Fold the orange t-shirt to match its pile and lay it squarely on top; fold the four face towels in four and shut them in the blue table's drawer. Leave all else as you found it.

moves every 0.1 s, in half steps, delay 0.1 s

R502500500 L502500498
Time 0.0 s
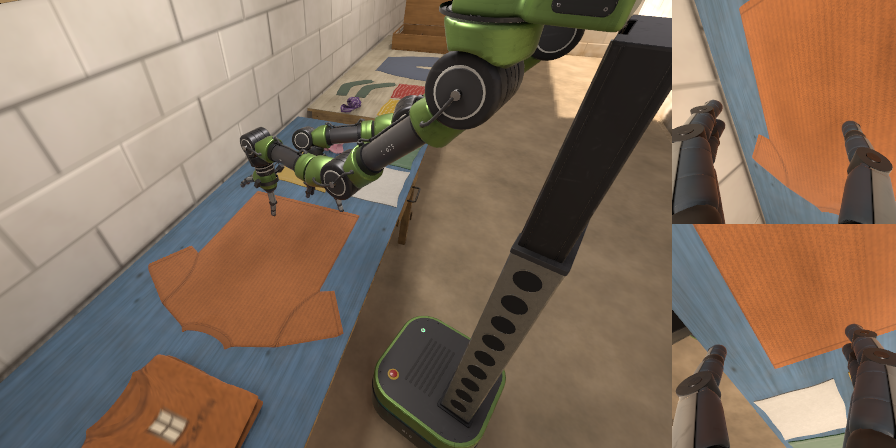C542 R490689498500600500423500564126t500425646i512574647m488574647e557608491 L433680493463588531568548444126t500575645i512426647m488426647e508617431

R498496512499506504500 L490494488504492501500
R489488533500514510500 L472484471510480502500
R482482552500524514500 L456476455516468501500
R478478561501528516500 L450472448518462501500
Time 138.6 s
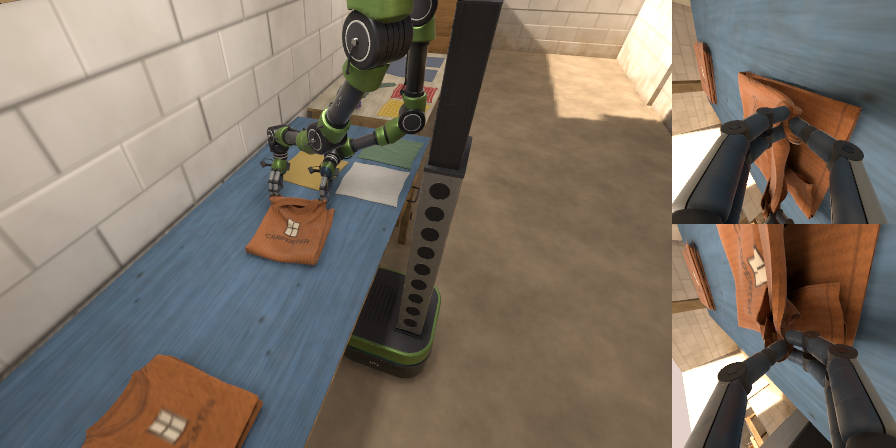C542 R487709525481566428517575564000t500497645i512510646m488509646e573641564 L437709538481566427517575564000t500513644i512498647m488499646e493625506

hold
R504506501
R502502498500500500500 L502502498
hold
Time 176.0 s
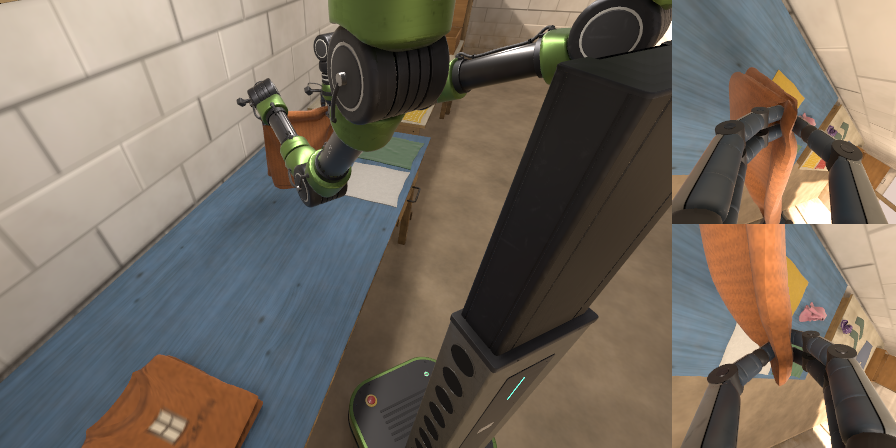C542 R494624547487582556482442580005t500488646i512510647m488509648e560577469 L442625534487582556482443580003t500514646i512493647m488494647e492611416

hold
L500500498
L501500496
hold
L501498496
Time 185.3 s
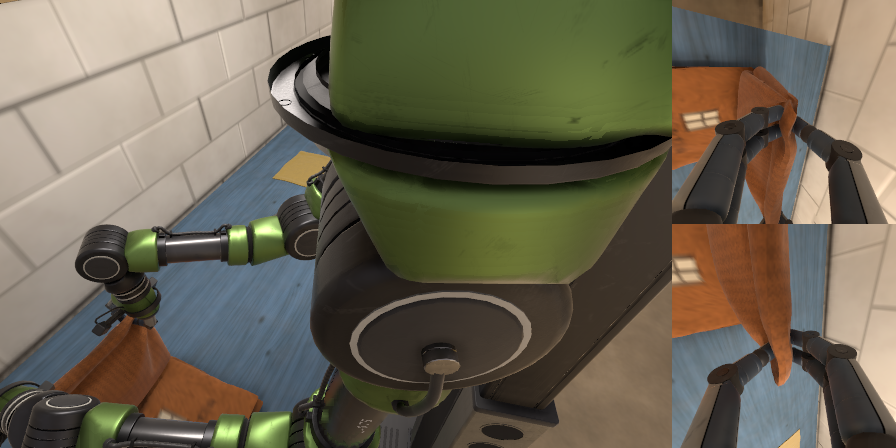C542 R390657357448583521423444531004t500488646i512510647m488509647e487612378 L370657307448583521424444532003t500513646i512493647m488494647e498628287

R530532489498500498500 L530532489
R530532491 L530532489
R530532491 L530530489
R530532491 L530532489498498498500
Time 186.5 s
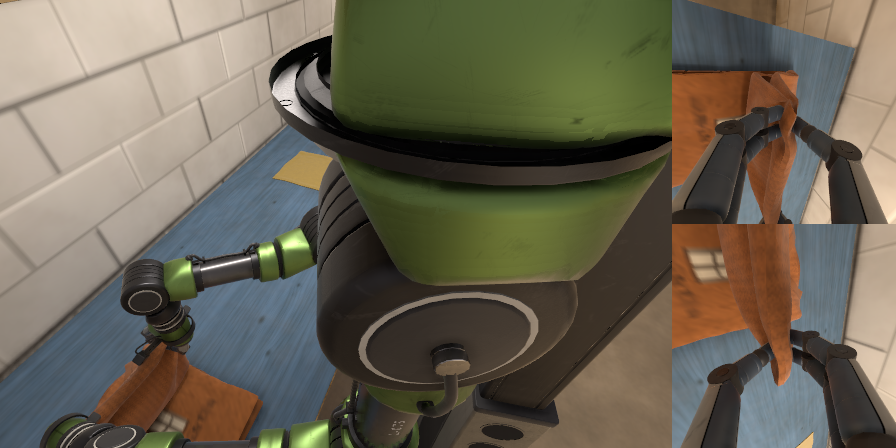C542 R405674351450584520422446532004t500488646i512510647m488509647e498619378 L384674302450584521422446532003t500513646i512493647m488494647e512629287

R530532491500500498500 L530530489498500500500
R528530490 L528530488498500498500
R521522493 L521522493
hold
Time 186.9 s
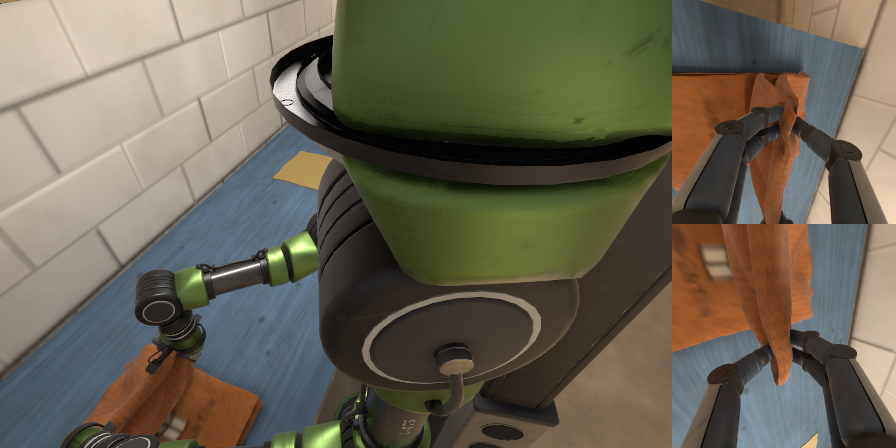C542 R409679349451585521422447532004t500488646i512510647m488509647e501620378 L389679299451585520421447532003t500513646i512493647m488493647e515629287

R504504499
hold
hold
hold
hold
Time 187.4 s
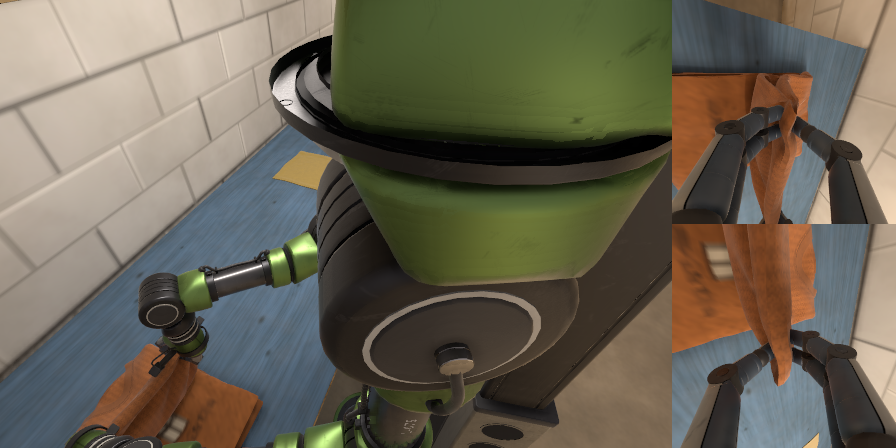C542 R409679349451585520422447532004t500488646i512510647m488509647e502621378 L389679299451585520421447532003t500513646i512493647m488493647e516629287

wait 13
R513512496 L511512496
R521522493 L522522491
R530532489 L530532489
R532532489 L532532489
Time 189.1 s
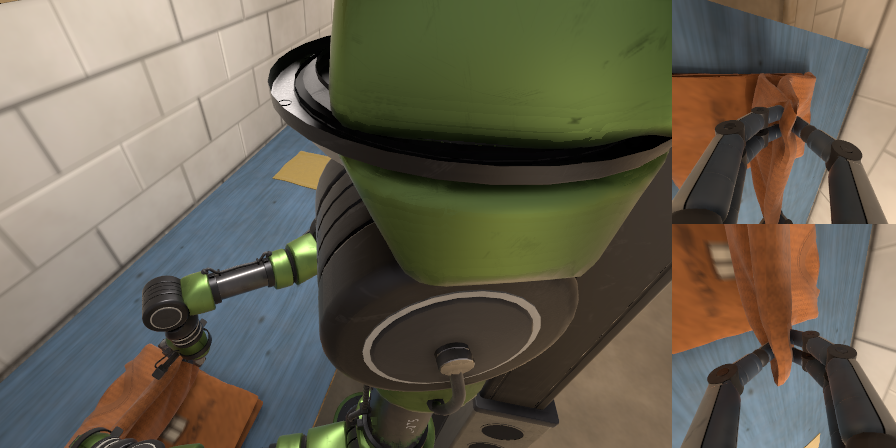C542 R412682348451585520422447532004t500488646i512510647m488509647e503621379 L392682298451585520421447532003t500513646i512493647m488493647e518629287

R534534487498500500500 L532532489
R534532489 L532532489
R532534489 L532534487
R532534489500498498500 L532534487
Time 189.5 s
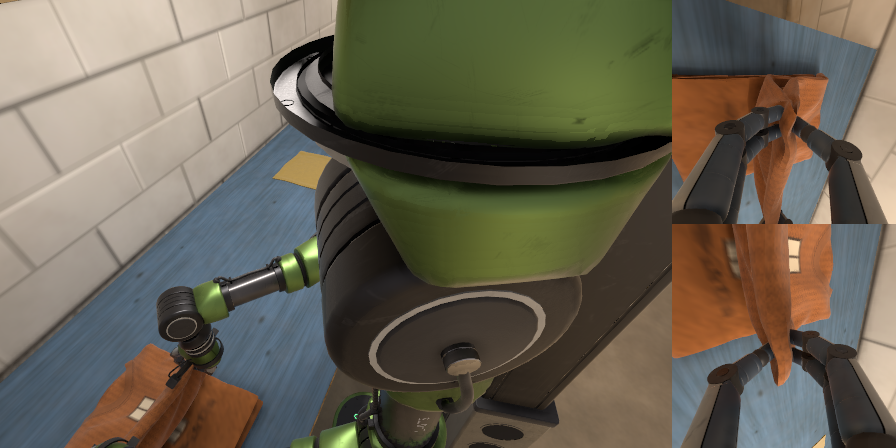C542 R417688346451585520422447533004t500488646i512510647m488509647e507623379 L397687296451585520421447532003t500513646i512493647m488493647e521629287

R530534489 L532534487498500498500
R532532489 L532534489
R532534489 L530532489
R532534489 L532534489
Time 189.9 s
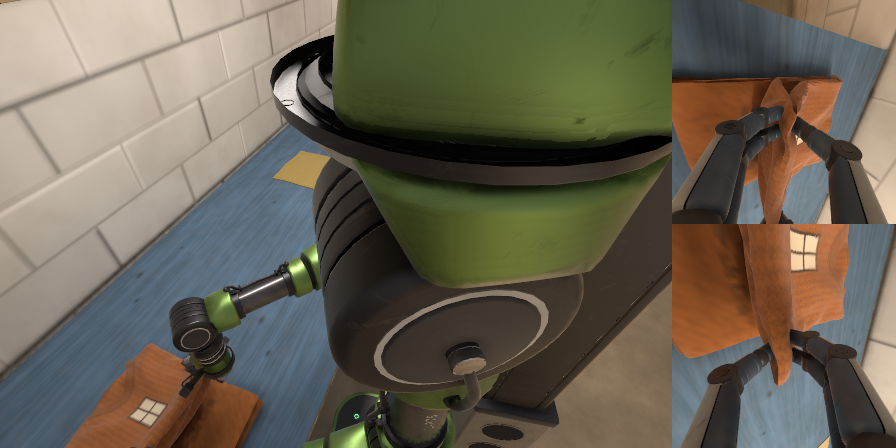C542 R422693344452585520421448532004t500488646i512510647m488509647e510624379 L402693294452586520421448533003t500513646i512493647m488493647e524629288

R532534487498500500500 L532534489
R532532489 L532534489
R532534489 L530532489
R532534489 L530532489
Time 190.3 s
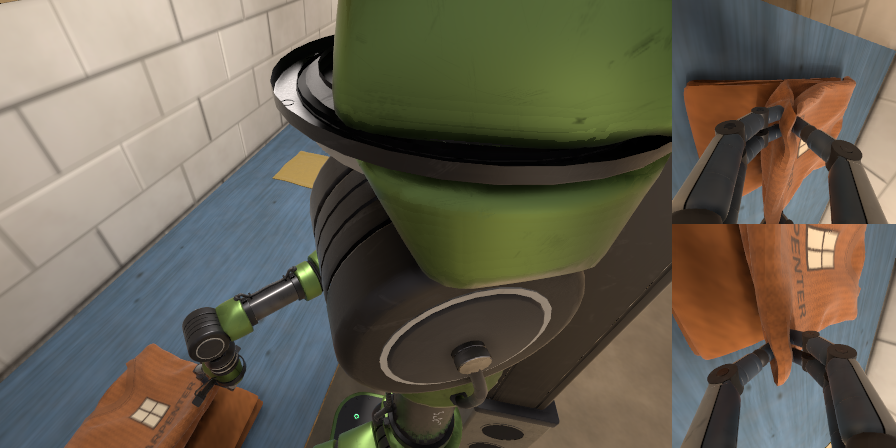C542 R428699342452585519421448533004t500488646i512510647m488509647e513625380 L407699292452586520421448533003t500513646i512493647m488493647e527628289

R530534487 L530532489
R530532489 L532534487
R530532489 L530532489
R532532489 L530532489
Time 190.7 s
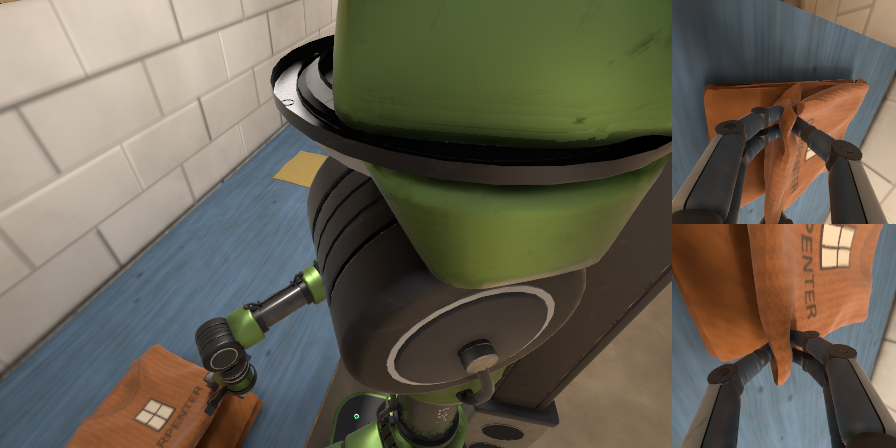C542 R433704339452585519421448533004t500488646i512510647m488509647e515625380 L412704290452586520421448533003t500513646i512493647m488493647e529628290

R530530489 L530530489
R530530489502500502500 L530532489502500502500
R530532489 L530532489
R528530490 L528530490
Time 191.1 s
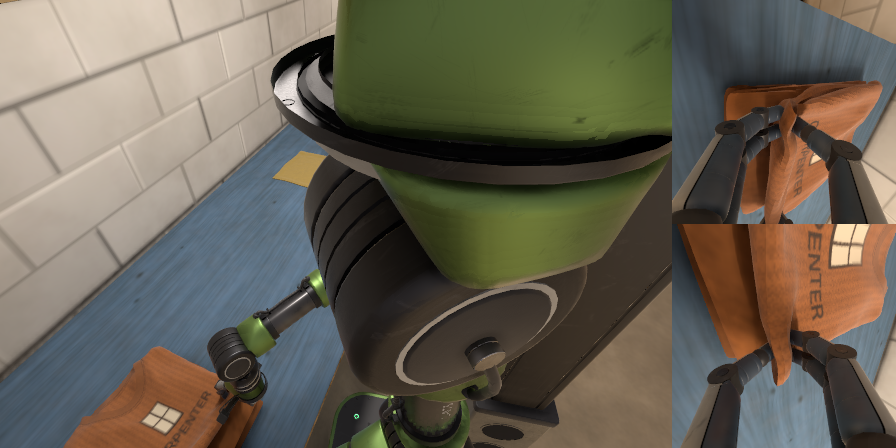C542 R438710337451585520422447532004t500488646i512510647m488509647e517626380 L417709288451585520422447532003t500513646i512493647m488493647e530628291

R521522493 L521520493
hold
L504504499
hold
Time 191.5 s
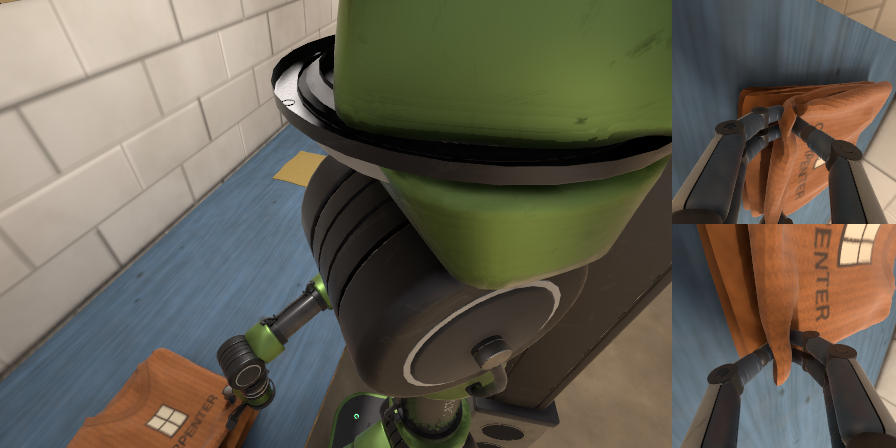C542 R440712337451585520422447532004t500488646i512510647m488509647e518626380 L420712287451585520422447532003t500513646i512493647m488493647e530628292

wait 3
L500502500
R500502498
hold
hold
L502502500
hold
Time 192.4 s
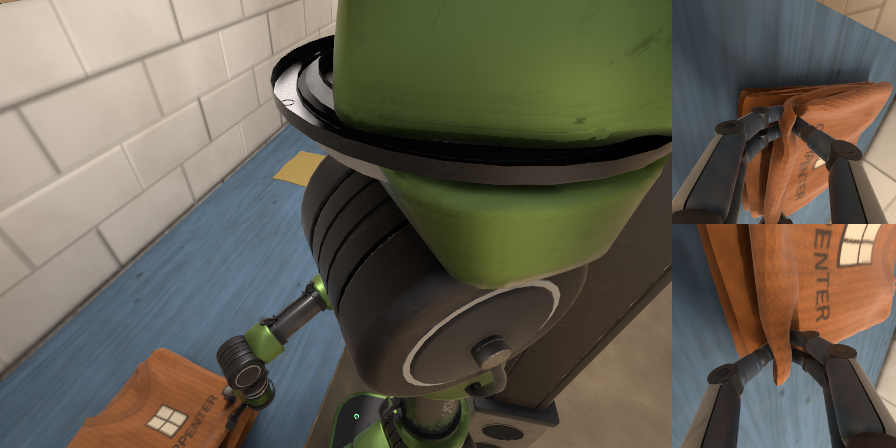C542 R440712336451585520422447532004t500488646i512510647m488509647e518626380 L420712287451585520422447532003t500513646i512493647m488493647e530628292

hold
R502500500t500518491i500487494m500486493 L502502498t500483492i500514493m500513494
R504500501t500503497i500501498m500501498 L504500499t500497497i500498498m500497498
R504500499t500484500i500517500m500518500 Lt500515500i500482500m500481500
R506500499t500478500i500521500m500520500 L504498499t500521500i500478499m500476499
Rt500477500i500523500m500523500 L504498499t500522500i500476499m500476499
R504498499t500489500i500512500m500512500 L504500499t500511500i500487500m500487500
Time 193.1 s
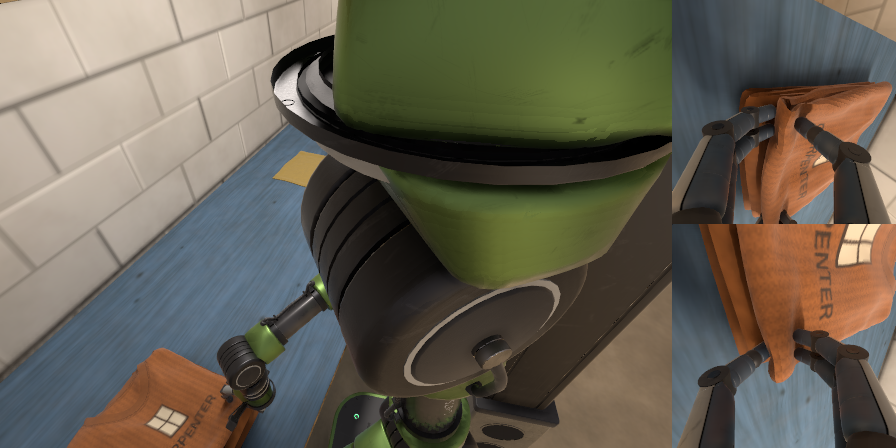C542 R440712336451585520422447532036t500472646i512526647m488525647e518626380 L420712286451585520421447532036t500528645i512476647m488475647e530628292

R504500499i500504500 L504500499t500503500m500495500
R506498499 L506498499i500499500
R510492498t500501500 L510492498
R515484496 L515484496
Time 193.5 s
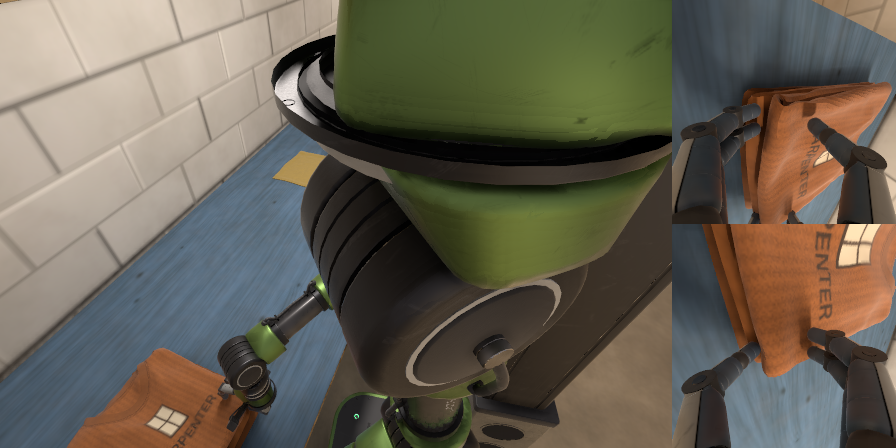C542 R441711336451585520421447532051t500465646i512533647m488533647e519626380 L421711286451585520421447532051t500535645i512467647m488467646e531627293

R517480495 L517478495
R519478493 L519476493
R519478493 L519478493
R519478493 L519478493
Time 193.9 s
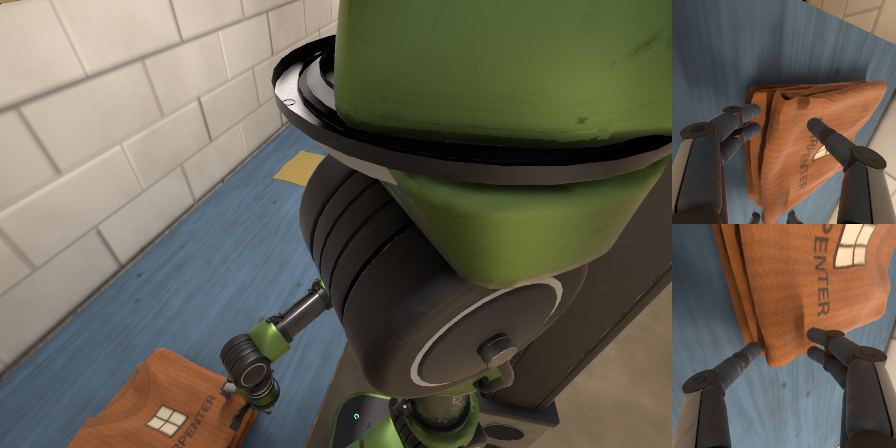C542 R444708335451585520422447532050t500466645i512533647m488533647e522627382 L424708285451585520421447532051t500535645i512467646m488467646e535626295

R519478493 L519478493
R515474494 L517474495
R509460497 L507462497
R498446502 L498446502
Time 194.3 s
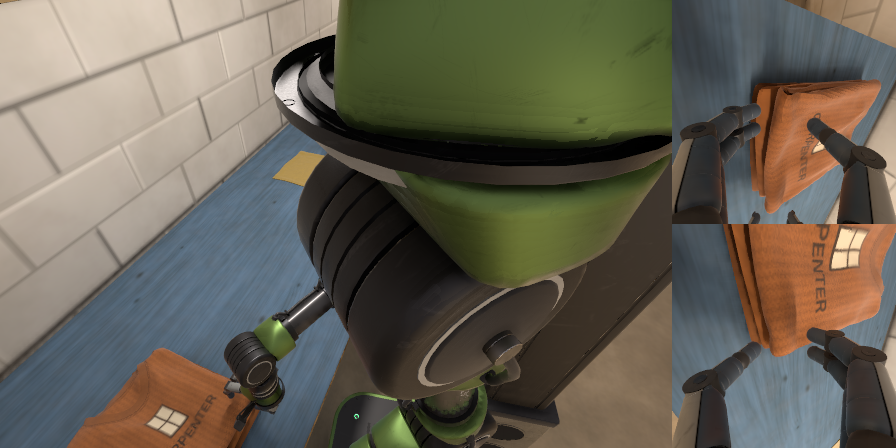C542 R447703334451585520421447532050t500466645i512533647m488533647e524627383 L427703284451585520421447532051t500535645i512467646m488467646e538625297

R491434505 L489434504
R487432506 L489430506
R487430506 L489430506
R486430510500502500500 L485430508
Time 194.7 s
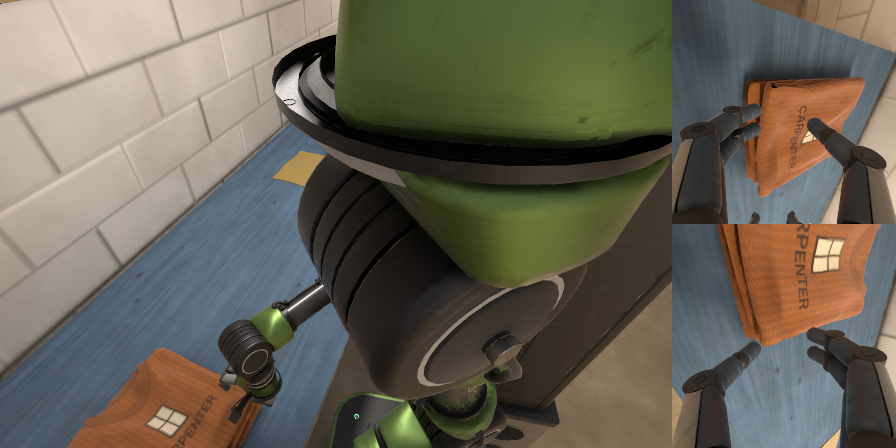C542 R445692334451585520421447532050t500466645i512533647m488533647e525628384 L425692285451585520421447532051t500535645i512467646m488467646e542624298

R477432529495508503500 L470432522495506503500
R466438549491516507500 L454436535493514507500
R457440566489522508500 L442440548489520508500
R454442574489524508500 L437440551489520508500
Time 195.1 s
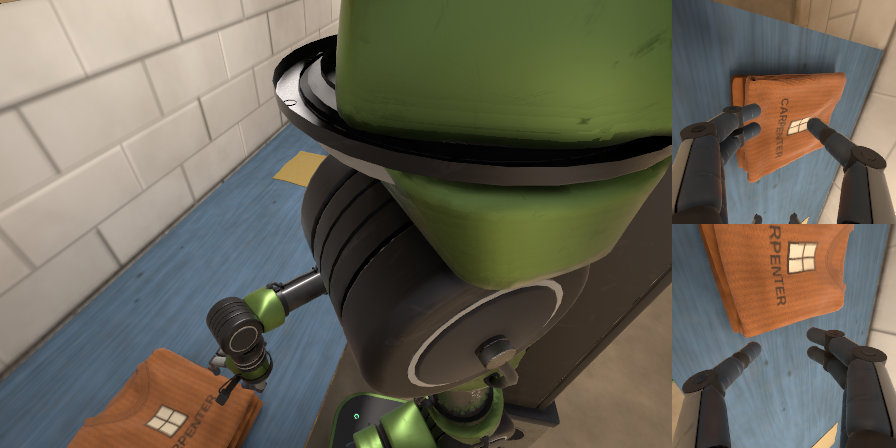C542 R441680339450585519425447538050t500466645i512533647m488533647e525628386 L419680288450584520424447537051t500535645i512467646m488467646e541625294

R454442574487524508500 L437440553489520506500
R456442574487524508500 L437438551489520506500
R456440572487524508500 L437440551489522508500
R456440572488526510500 L437440551489522508500
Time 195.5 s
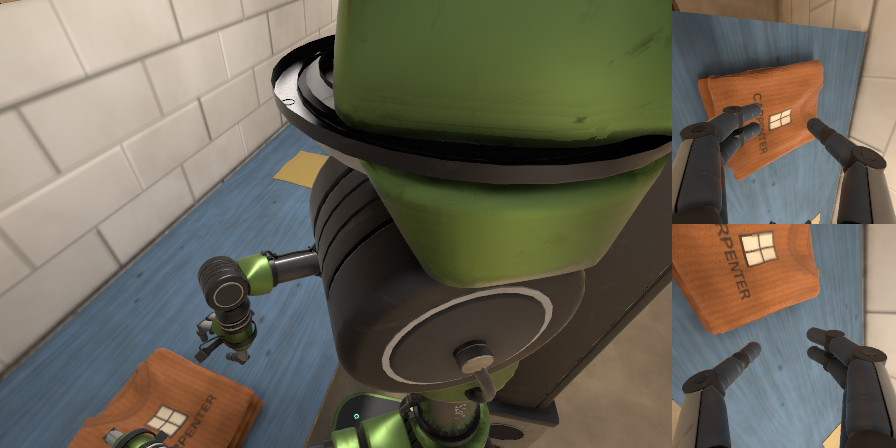C542 R433669352449584520433448553050t500466645i512533647m488533647e525628389 L408669297449584520432447550051t500535645i512467646m488467646e533627289

R454440572488526510500 L437440551489522508500
R456440572487524508500 L437440551491520507500
R456440572487524508500 L439440551491520509500
R456440574487524508500 L439440551489520508500
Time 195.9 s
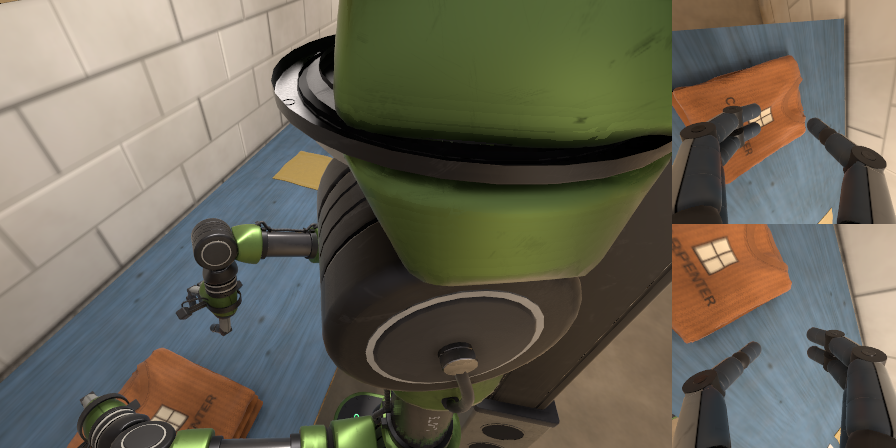C542 R425659365448583520445449566050t500466645i512533647m488533647e522628390 L397659306448583521441448562051t500535645i512467646m488467646e521629287

R456440574489524508500 L439438551489522508500
R459442568489524508500 L442442548489520506500
R470460548491516507500 L461460532493514505500
L481480517
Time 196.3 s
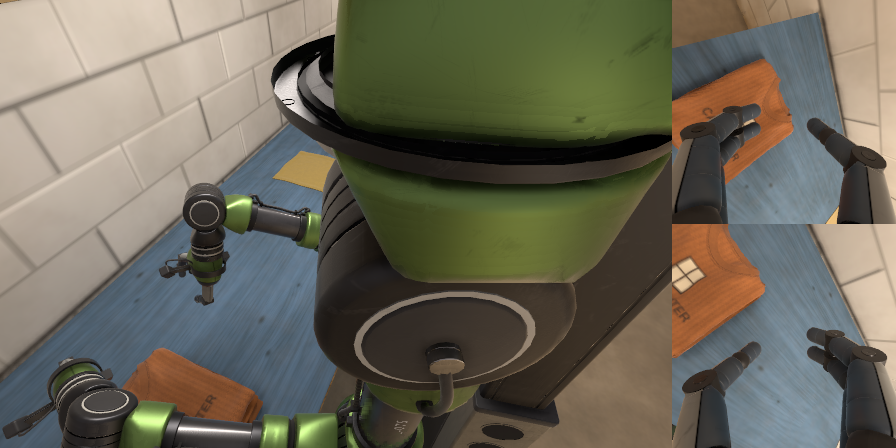C542 R417648377447582521457453577050t500466645i512533647m488533647e517627392 L386648315447582521452450572051t500535645i512467646m488467646e508629287

R499496506500502502500
hold
hold
R502502500
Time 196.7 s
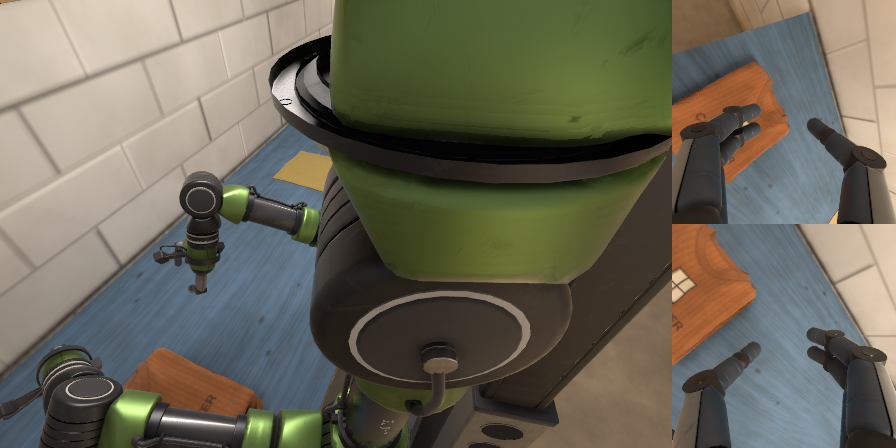C542 R416647379447582521459453578050t500466645i512533647m488533647e517627392 L385647316447582522453450573051t500535645i512467646m488467646e507629287

hold
hold
R500502500
hold
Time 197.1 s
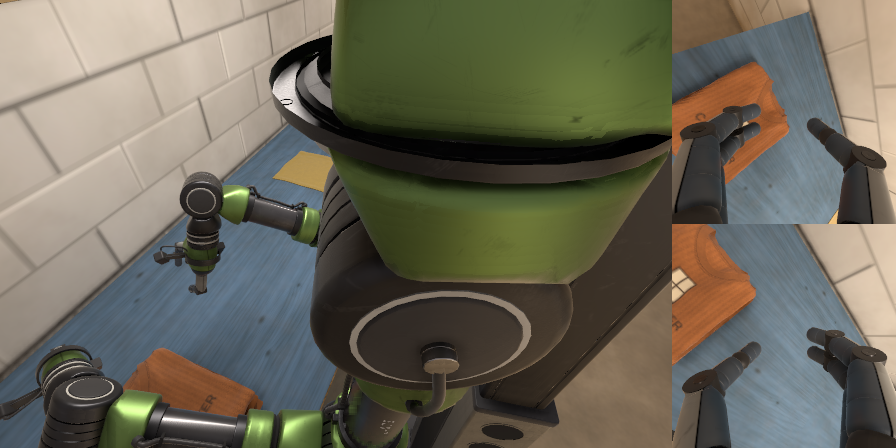C542 R416647379447582522459453578050t500466645i512533647m488533647e517627392 L385647316447582522453450573051t500535645i512467646m488467646e507629287

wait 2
B500499500
B499496500
B499490499
B498485498
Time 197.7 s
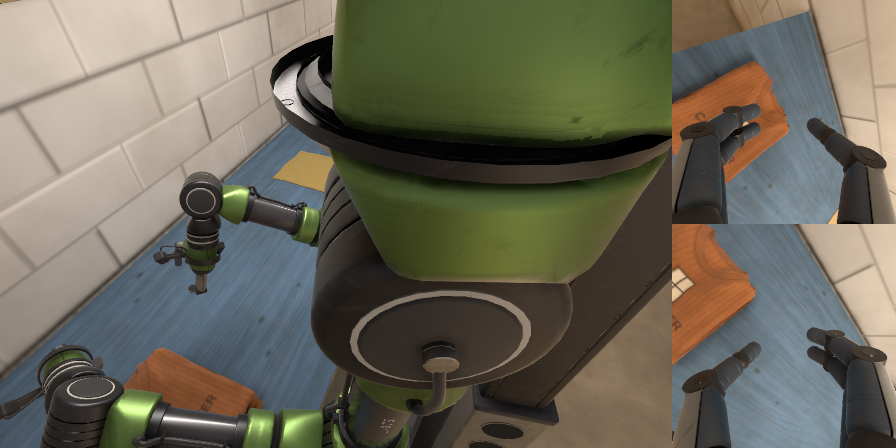C542 R416647380447582522460453578050t500466645i512533647m488533647e518627393 L385647317447582522453450573051t500535645i512467646m488467646e508629289

B498479498
B497474497
B496469497
B496465496
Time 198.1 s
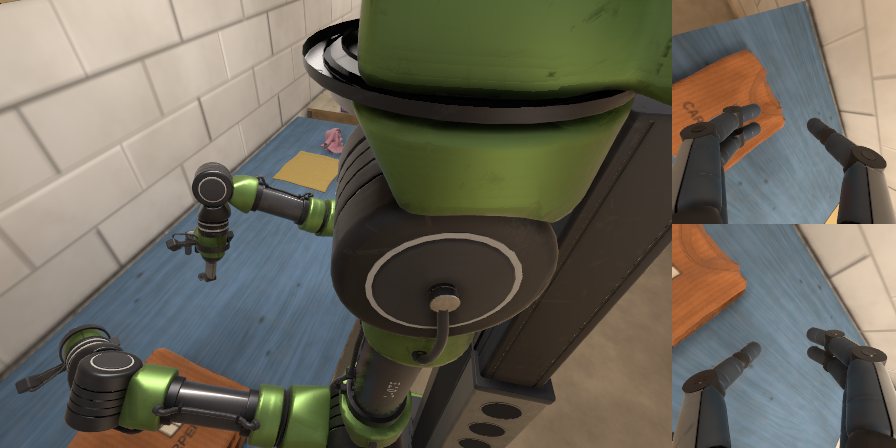C542 R420647391447582522460453579050t500466645i512533647m488533647e522627403 L389647329447582522454450573051t500535645i512467646m488467646e511629299

B495460496
B495456495
B494452495
B494448494
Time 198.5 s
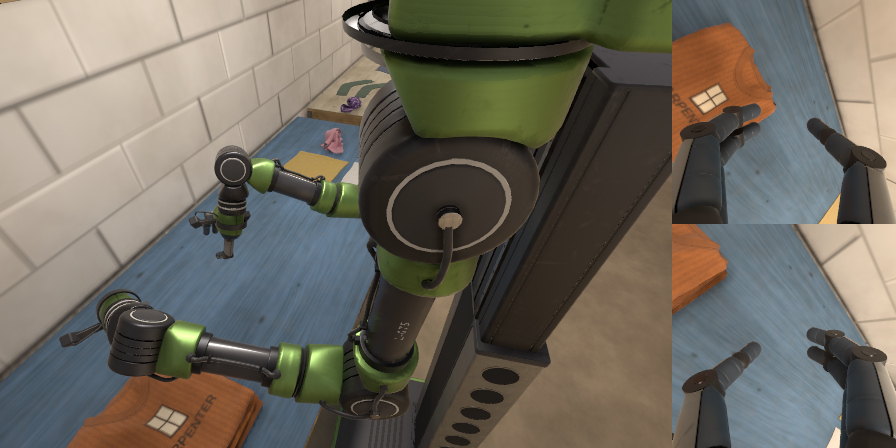C542 R427647410447582523461453579050t500466645i512533647m488533647e528627421 L395647348447582523455450574051t500535645i512467646m488467646e516629316

B493444494
B493440494
B492437493
B492434493
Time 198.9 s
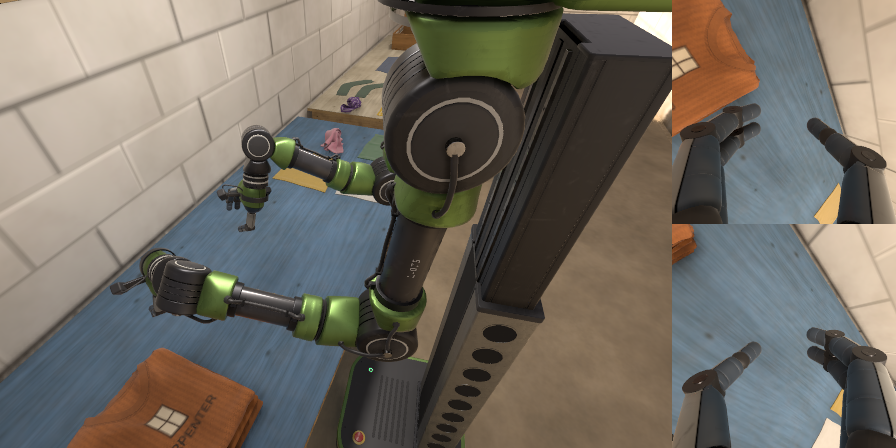C542 R436647436448582524463453580050t500466645i512533647m488533647e538627444 L403647374448582524456450575051t500535645i512467646m488467646e524629340

B491432493
B491430493
B491428492
B491426492
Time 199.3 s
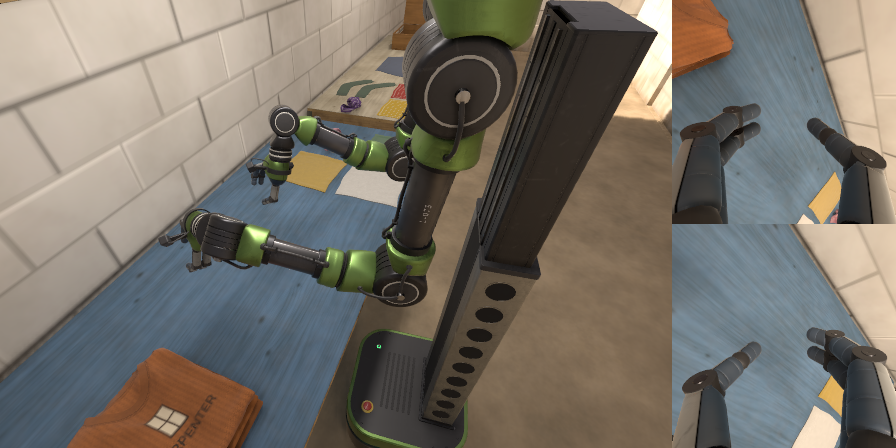C542 R449647466448582525464453581050t500466645i512533647m488533647e551627472 L414647405448582525458450576051t500535645i512467646m488467646e534629368

B491425492
B491425492
B491425491
B490425491
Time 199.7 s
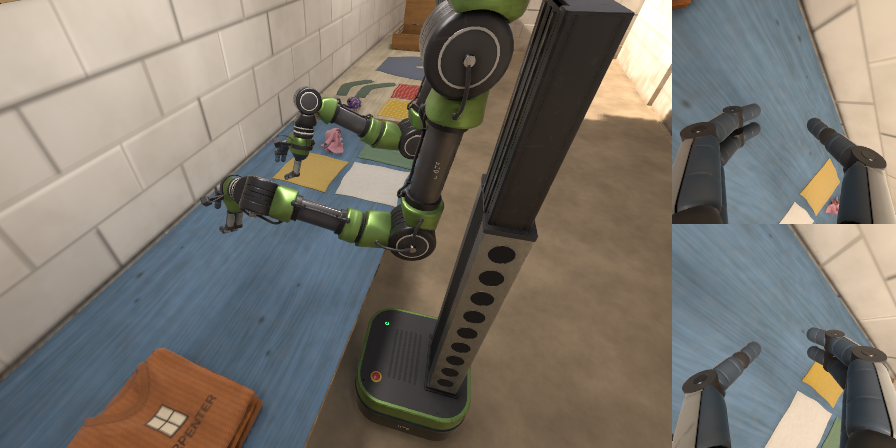C542 R462647498449582526466453582050t500466645i512533647m488533647e564627502 L426647438449582526460450577051t500535645i512467646m488467646e545629398

B490425492
B491426493
B491427492
B491428492
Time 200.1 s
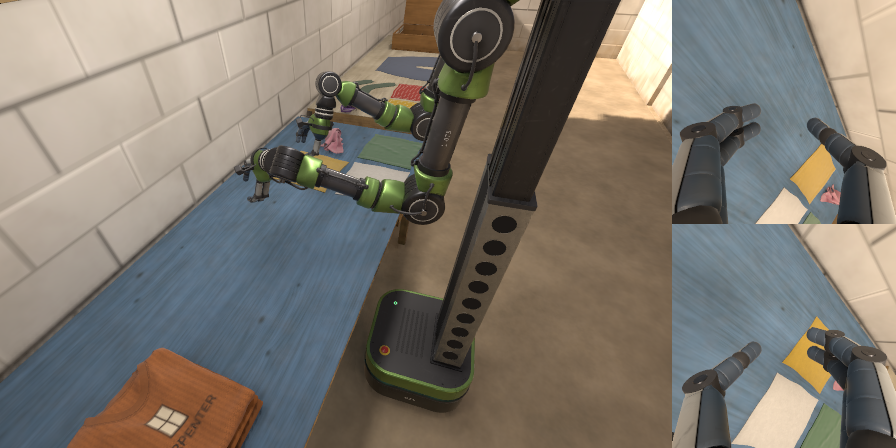C542 R477647529449582527468453582050t500466645i512533647m488533647e579627531 L439647470449582527461450578051t500535645i512467646m488467646e558629428

B491430492
B492432493
B492435493
B492438494
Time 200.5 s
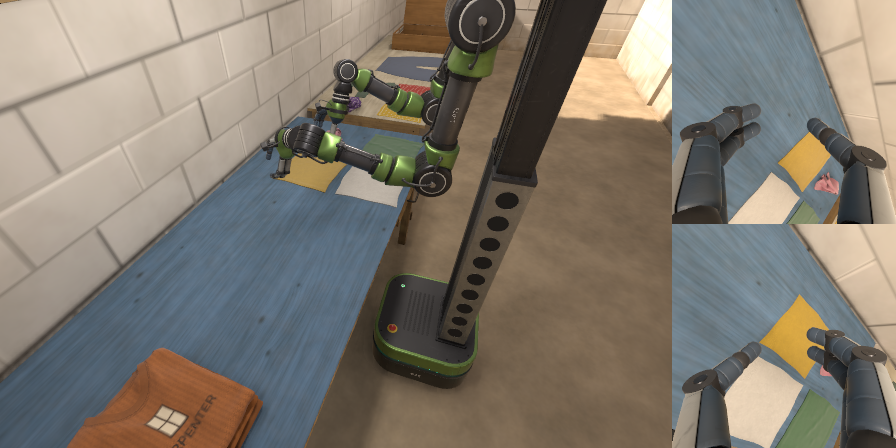C542 R491647558450582528470453583050t500466645i512533647m488533647e593627557 L452647500450582528463450579051t500535645i512467646m488467646e569629455

B493442494
B494445494
B494449494
B494452495
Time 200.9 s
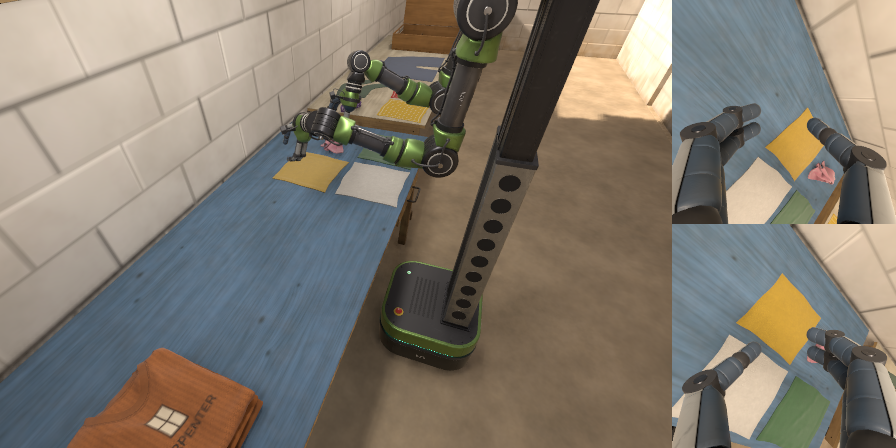C542 R502647581450582529472453584050t500466645i512533647m488533647e604627578 L463647523450582529464450579051t500535645i512467646m488467646e579629476

B494457495
B495461496
B496466496
B497471497
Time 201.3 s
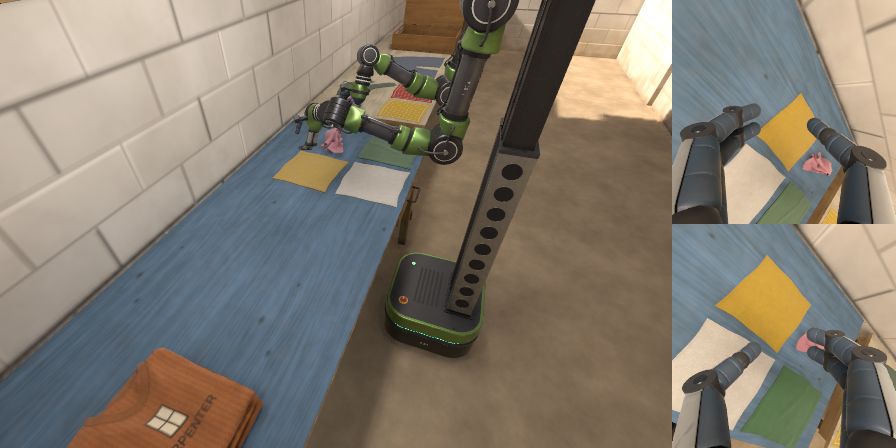C542 R511647597451582530473453584050t500466645i512533647m488533647e613627593 L471647540451582530465450580051t500535645i512467646m488467646e586629492

R500502498 B497476497
B498481498
B498487499
B499492499
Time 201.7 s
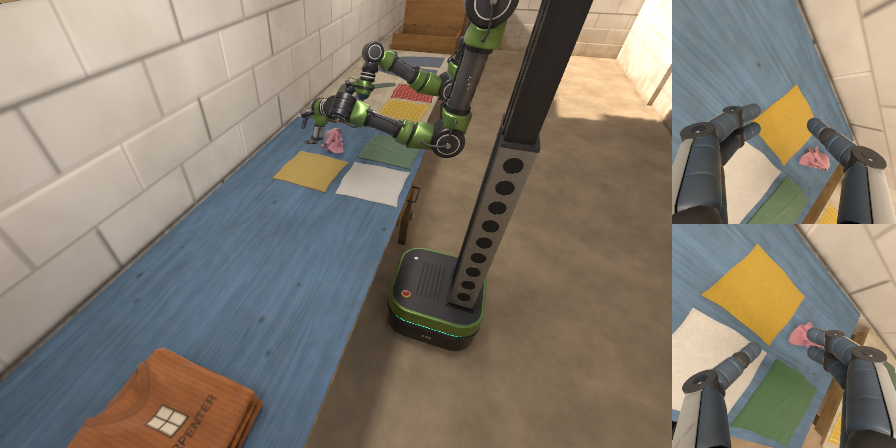C542 R516647605451582530473453584050t500466645i512533647m488533647e617627601 L475647549451582530466450580051t500535645i512467646m488467646e590629499

hold
hold
hold
hold
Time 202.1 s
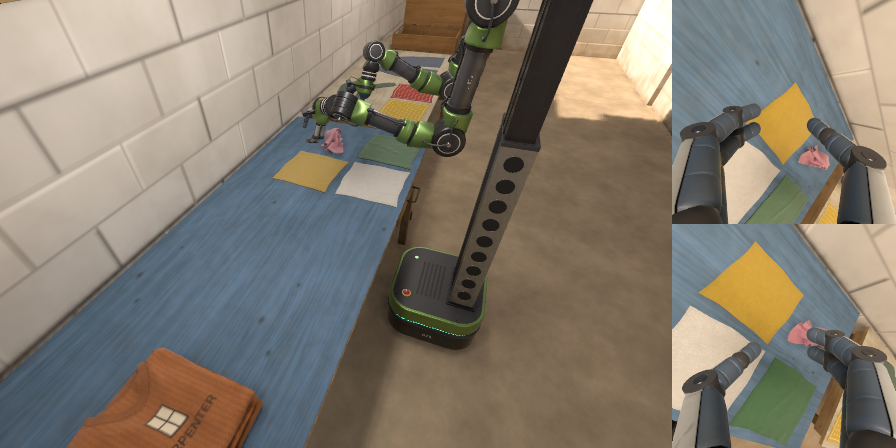C542 R516647606451582530473453584050t500466645i512533647m488533647e618627602 L475647549451582530466450580051t500535645i512467646m488467646e591629500

hold
R505504505502498500500t500501500i500499500m500499500 L504502501498502502500i500501500
R513516520508486501500t500505500i500495500m500495500 L506512499489518508500t500495500i500505500m500505500
R520530538516474501500 L510524500475536514500
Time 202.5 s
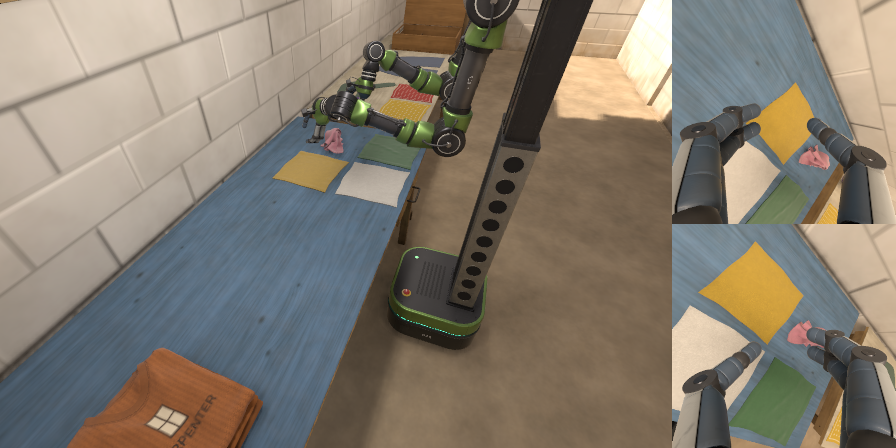C542 R516648607450581530471452583048t500467646i512532647m488532647e619627602 L475647549451582530469451582049t500534645i512468647m488467646e590629500

R528538551520464501500t500505500i500495500m500494500 L512534498467548519500t500495500i500505500m500505500
R530540553522460499500t500503499m500497499 L514536498464552521500t500499500i500501500m500501500
R532542554524460500500t500508498i500493498m500493498 L514536498462554520500t500495499i500504499m500504499
R530542551525460498500t500502500i500498500m500498500 L514534498462556520500t500498500i500502500m500503500
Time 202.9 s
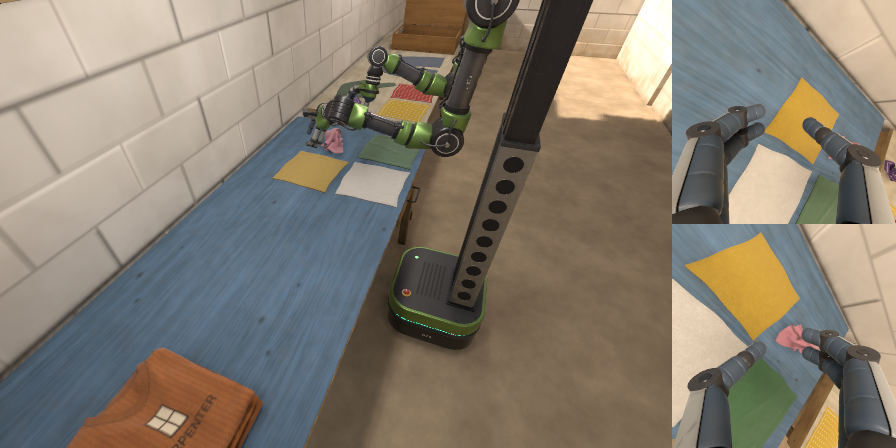C542 R521654616443577528454442568036t500473645i512526646m488526646e626628602 L477653549450582528500468595040t500529645i512472646m488472646e589629500

R529540547527460496500t500505499i500496499m500495499 L514534498463556518500t500495499i500504499m500504499
R527538545527460494500t500497501i500502501m500502501 L514534498463556518500t500500501i500501501m500501501
R526538539528460492500 L516534499461556518500t500496500i500503500m500502500
R525536534530462491500t500497501 L516534499461556518500t500501501i500499501m500499501
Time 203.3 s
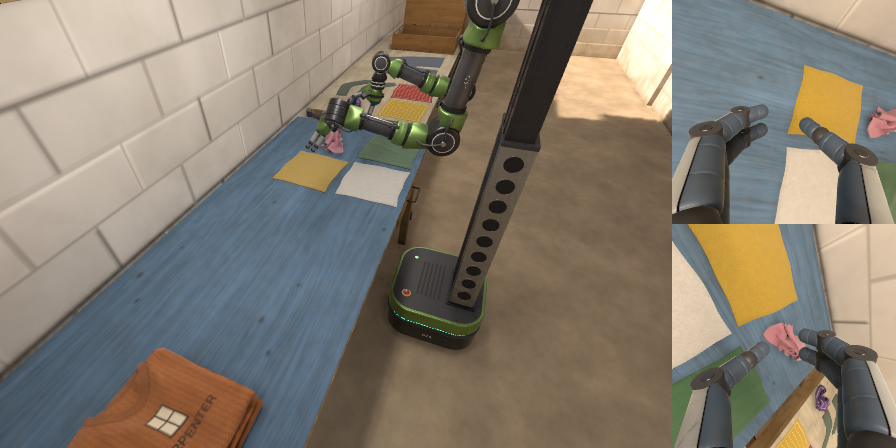C542 R525661624439575526439435545034t500474645i512525646m488525646e631629602 L479659549449582526535492593034t500526645i512475646m488475646e585628501

R522534530530462489500m500501500 L518534499461556516500i500499500
R520534527532462487500 L519534497461556516500m500499500
R521534523533460485500 L519532497461556516500
R521532522533458483500 L518532499461556514500
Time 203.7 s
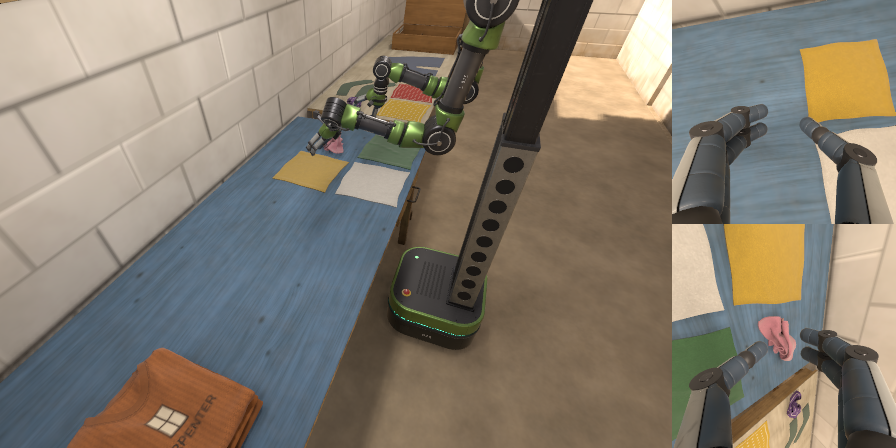C542 R529667629438575525427434516036t500473645i512526647m488526646e633629602 L482665548449582524564518575035t500526646i512474647m488474647e583628502

R521532522533458481500 L518530499461556514500
R521532522532456479500 L518530499461556514500
R521530520532456477500 L521532497461558514500
R522530518530454476500 L521530497461558514500
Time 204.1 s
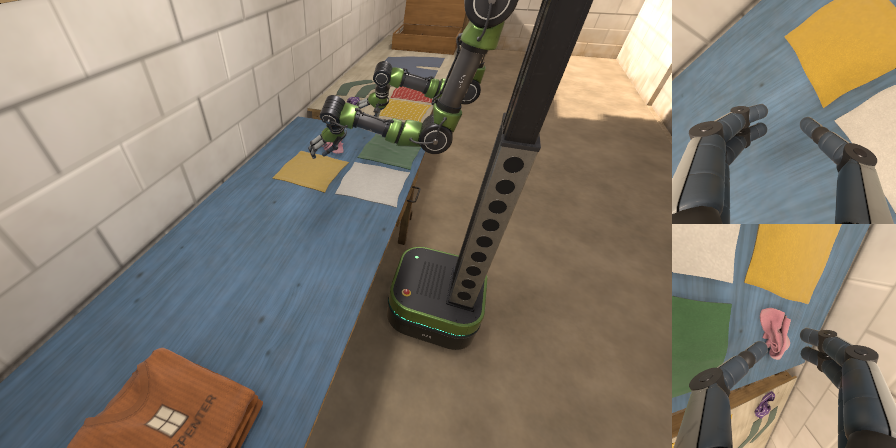C542 R532672633441577523419444483036t500473645i512526647m488526646e635629602 L485670548449583523582538543035t500527646i512474647m488474646e581628503

R522528516530454476500 L521530497462558512500
R522528516530454476500 L520530499462558512500
R522528514528452474500 L520530499462558512500
R520528513526452474500 L520528499462560512500
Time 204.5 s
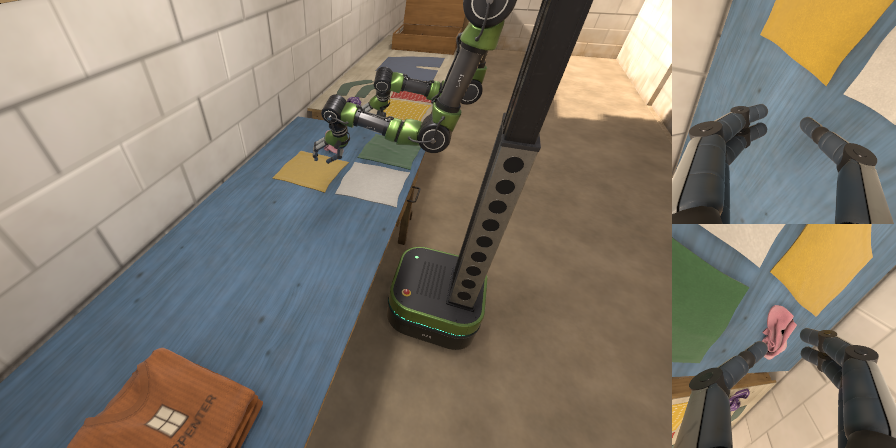C542 R536677635447582522421461452036t500473645i512526647m488526646e637629601 L489675548450584521586551503035t500527646i512474647m488474646e581628505

R519528511524452475500 L523528497462560512500
R519528509524452475500 L523528497464560513500
R519526507524450477500 L523528497464560513500
R519526505522454477500 L521526497464558511500
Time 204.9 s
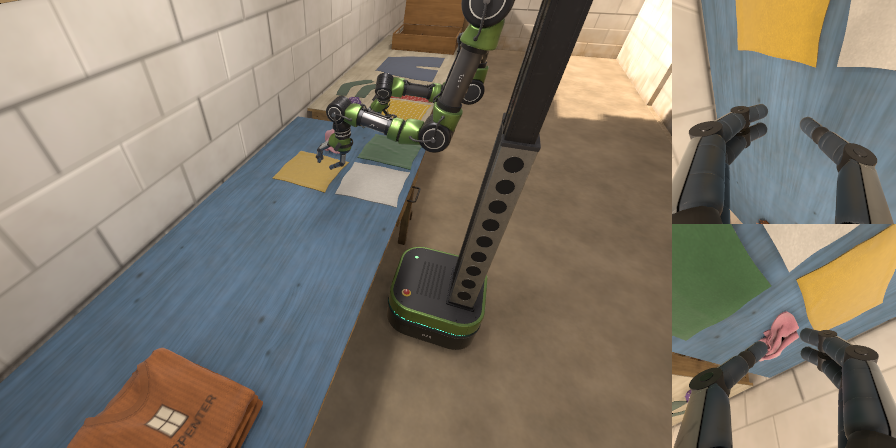C542 R539681637453586519435481426036t500473645i512526647m488526646e639629601 L492680547451585521575553461035t500527646i512474647m488474646e583628505

R514518502515468484500 L516518499475542506500
R508510499507484493500
R502504498 L504504499
hold
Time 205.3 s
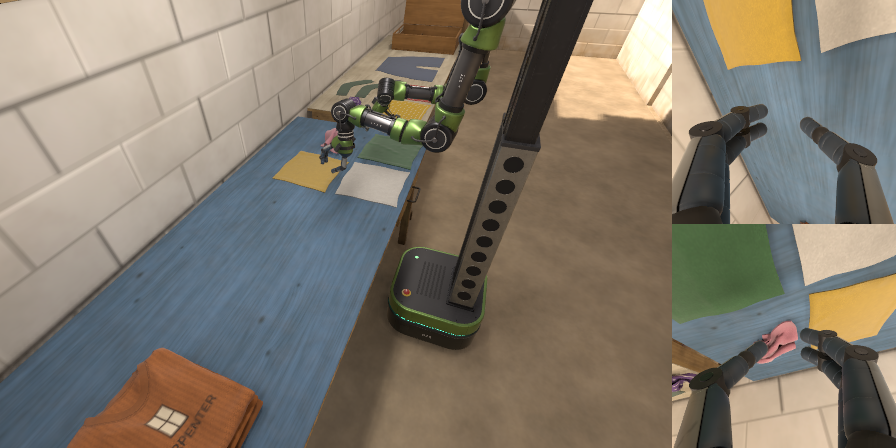C542 R541684638457588518446490417036t500473645i512526647m488526646e640629601 L494682547453586520565549442035t500527646i512474647m488474646e585628505

hold
hold
hold
R502500498
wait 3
R506510499505484493500 L508510499486522502500
R512518498512468486500 L516518499473542504500
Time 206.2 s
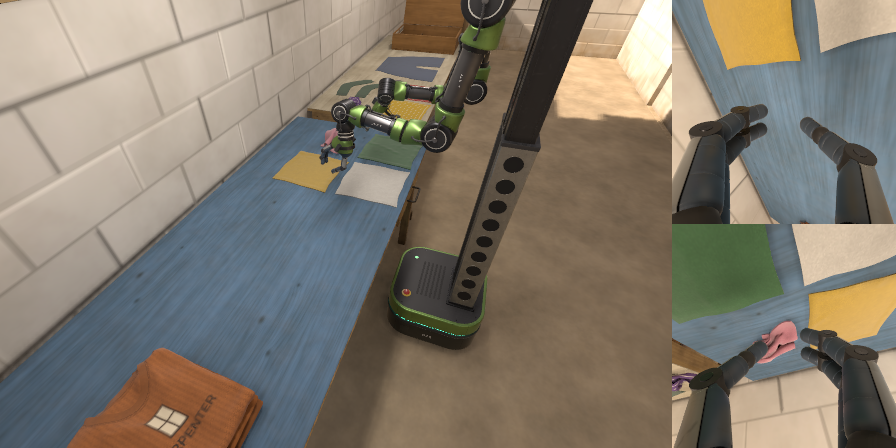C542 R541684637457588518446490416036t500473645i512526647m488526646e641629601 L494682547453586520565549442035t500527646i512474647m488474646e585628505

R517524497515456480500 L523524497465560505500
R517526495515454480500 L525524496463564504500
R515526492515454482500 L527524496463566502500
R516526490515454484500 L527526496464568500500
